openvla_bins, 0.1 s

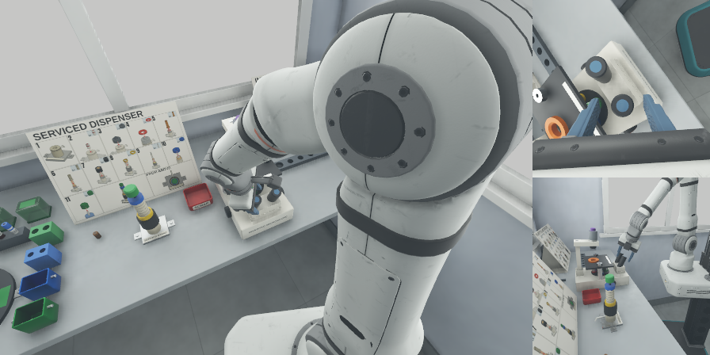R -29 60 666, 24 39 89, -10 92 -38, 60. Base. Camera 1525, 0 -69 -72

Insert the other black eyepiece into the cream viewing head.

135 123 117 124 126 130 143 128 128 128
